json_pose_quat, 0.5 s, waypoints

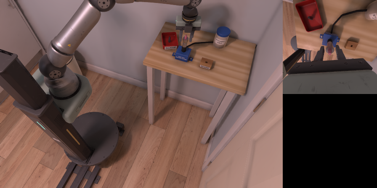R 446 -494 133, 0 0 -100, 30 -95 0, 38. Base. Camera -360 -642 890, 48 25 -84, 40 -92 -5
{"arm": {"position": [0.446, -0.494, 0.133], "rotation": [0.000, -0.988, -0.152, -0.001], "gripper": 0.038}, "base": [0.000, 0.000, 0.000]}

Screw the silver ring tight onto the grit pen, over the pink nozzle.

{"arm": {"position": [0.445, -0.494, 0.134], "rotation": [-0.001, -0.762, -0.648, -0.001]}}
